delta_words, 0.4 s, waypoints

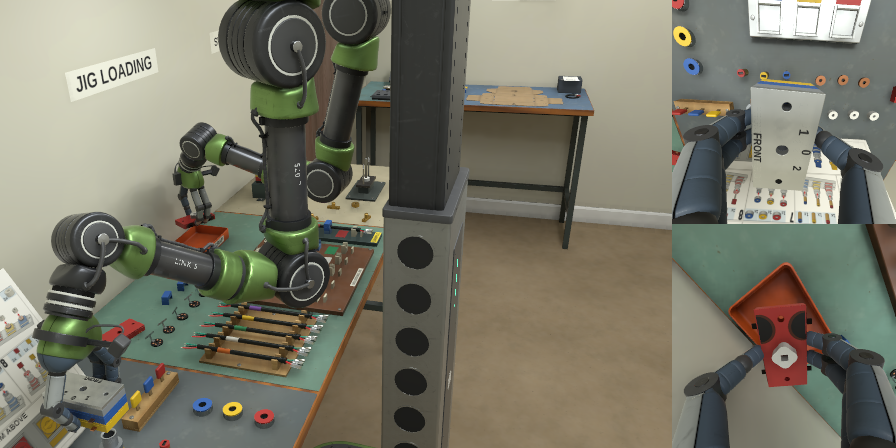R -399 650 1502, 0 100 -1, 69 -1 -72, 42, tips 0 -30 145, 12 30 146, -12 30 146. L -356 565 651, 0 100 2, -31 2 -95, 42, tips 0 29 145, 12 -30 147, -12 -30 147. Base. Camera 743, -1 41 91, 100 2 0

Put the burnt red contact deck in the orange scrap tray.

R right 2 down 63 away 1 tipaway 0 close 15t500516496i500486496m500486496 L up 1 close 14t500479493i500518495m500518496 B500500500
